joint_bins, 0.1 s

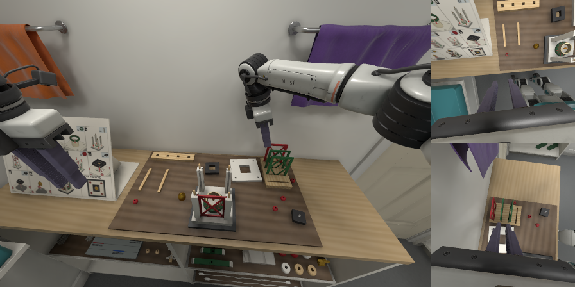R joints 103 6 -106 53 -87 98 -46, 592 -146 1028, 4 -34 -94, -100 0 -4, 14. L joints 114 78 -89 122 -72 108 -129, 333 344 1096, 0 0 -100, 6 -100 0, 31. Torso joints 398. Base. Head 4 40. Camera 155 7 1377, 76 6 -64, 8 -100 0

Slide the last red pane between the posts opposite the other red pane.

125 126 125 115 125 126 118 28 128 128 128 128 128 128 128 61 128 128 128 128 128 128
